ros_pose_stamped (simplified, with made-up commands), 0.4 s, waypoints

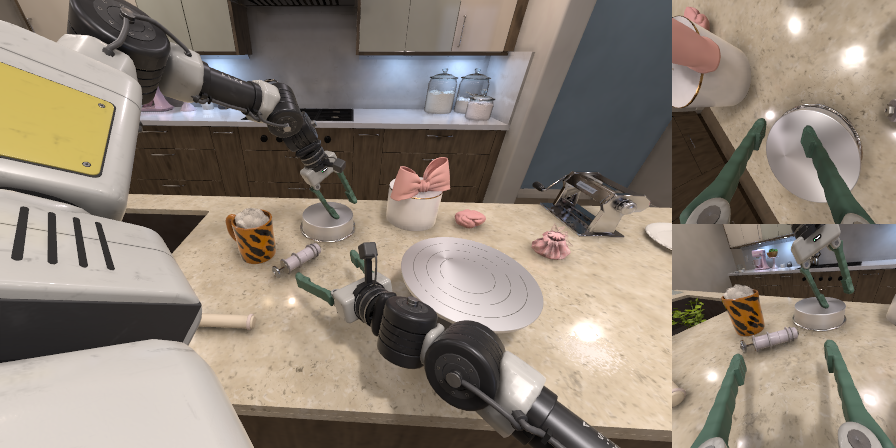R 486 408 62, 22 93 -30, 98 -21 6, 121. L 680 571 81, 41 -21 -89, -89 10 -44, 56. Camera 199 66 467, 56 63 -54, 74 -67 0
right_pose: {position: {x: 0.4858, y: 0.4081, z: 0.0620}, orientation: {x: -0.615, y: -0.519, z: -0.476, w: 0.355}}
right_gripper: {position: 0.1210}
left_pose: {position: {x: 0.6802, y: 0.5712, z: 0.0814}, orientation: {x: -0.634, y: 0.736, z: -0.221, w: 0.090}}
left_gripper: {position: 0.0558}

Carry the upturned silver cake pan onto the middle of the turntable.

right_pose: {position: {x: 0.4872, y: 0.4081, z: 0.0612}, orientation: {x: -0.615, y: -0.519, z: -0.476, w: 0.355}}
left_pose: {position: {x: 0.6833, y: 0.5049, z: 0.0752}, orientation: {x: -0.635, y: 0.735, z: -0.223, w: 0.088}}
left_gripper: {position: 0.0563}
